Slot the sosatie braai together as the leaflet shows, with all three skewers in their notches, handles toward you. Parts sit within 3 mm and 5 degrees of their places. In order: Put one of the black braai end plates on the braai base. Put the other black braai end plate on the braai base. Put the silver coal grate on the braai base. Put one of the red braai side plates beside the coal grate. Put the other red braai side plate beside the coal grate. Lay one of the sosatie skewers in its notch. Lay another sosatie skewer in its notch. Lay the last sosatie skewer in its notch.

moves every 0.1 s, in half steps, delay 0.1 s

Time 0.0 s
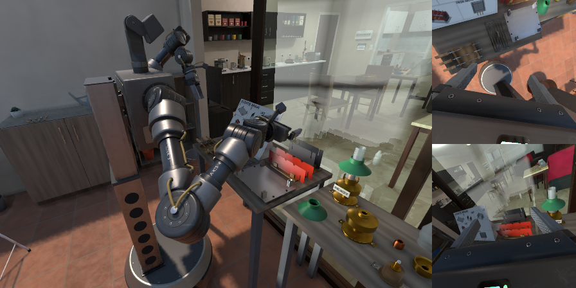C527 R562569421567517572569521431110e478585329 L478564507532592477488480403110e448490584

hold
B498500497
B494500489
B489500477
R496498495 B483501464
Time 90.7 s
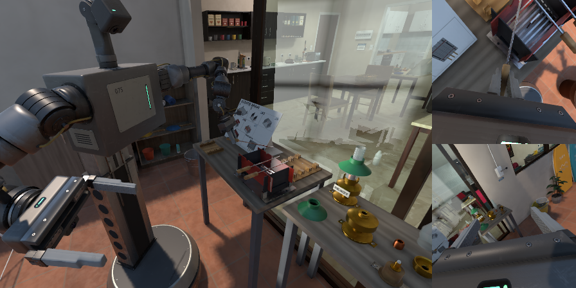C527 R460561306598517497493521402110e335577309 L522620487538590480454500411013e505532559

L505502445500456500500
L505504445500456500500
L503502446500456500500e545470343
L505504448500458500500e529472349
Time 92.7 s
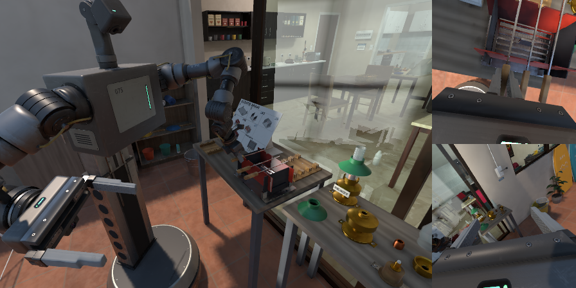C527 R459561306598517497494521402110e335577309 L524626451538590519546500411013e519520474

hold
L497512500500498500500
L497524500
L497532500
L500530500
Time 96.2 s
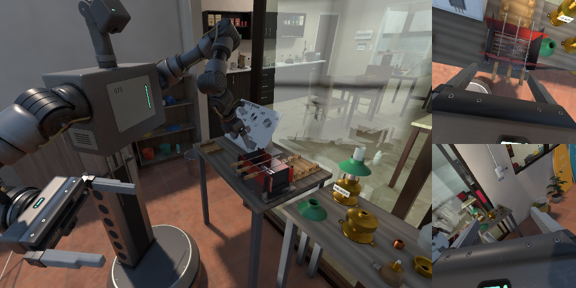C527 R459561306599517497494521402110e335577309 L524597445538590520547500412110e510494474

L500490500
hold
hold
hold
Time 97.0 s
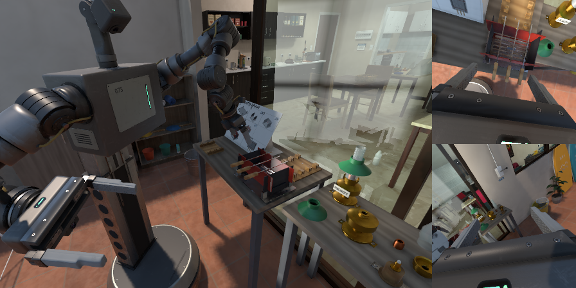C527 R460561306598517497494521402110e335577309 L524594445538590520547500412110e510492475

hold
hold
hold
hold
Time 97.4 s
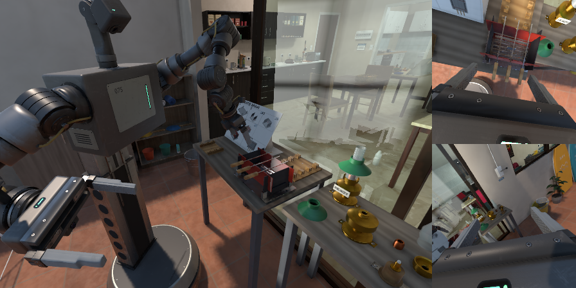C527 R459561306598517497494521402110e335577309 L524594445538590520547500412110e510492475

done
